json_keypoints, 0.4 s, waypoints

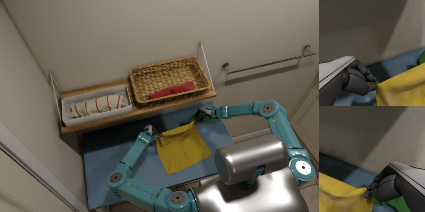R 609 -64 124, -7 57 -82, 99 11 -1, 0, tips 9 50 121, 19 34 118, 2 55 129. L 583 200 126, 4 -47 -88, -100 -9 0, 0, tips 12 -47 123, 22 -48 125, 4 -51 127. Base. Camera -164 346 1386, 60 -14 -79, -27 -96 -3
{"right": {"points": [617.9, -132.4, 222.5, 599.3, -64.8, 124.5, 619.2, -62.6, 124.4], "thumb": [9.1, 50.1, 120.9], "index": [19.3, 34.0, 118.3], "middle": [2.4, 55.4, 129.2]}, "left": {"points": [578.2, 256.2, 232.3, 572.9, 199.2, 126.4, 592.9, 201.0, 126.3], "thumb": [11.6, -47.4, 122.8], "index": [21.7, -47.9, 124.9], "middle": [3.9, -50.5, 127.5]}, "base": [0.0, 0.0, 0.000]}

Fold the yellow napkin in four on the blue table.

{"right": {"points": [633.6, -126.9, 206.4, 614.2, -60.0, 108.1, 634.0, -57.3, 108.1], "thumb": [19.2, 78.3, 104.2], "index": [18.0, 23.4, 111.7], "middle": [5.6, 33.9, 117.2]}, "left": {"points": [579.6, 262.9, 213.9, 576.9, 205.7, 107.9, 596.7, 208.3, 107.9], "thumb": [20.3, -80.0, 102.9], "index": [17.4, -23.0, 110.6], "middle": [5.2, -33.6, 117.7]}, "base": [0.1, 0.0, 0.000]}
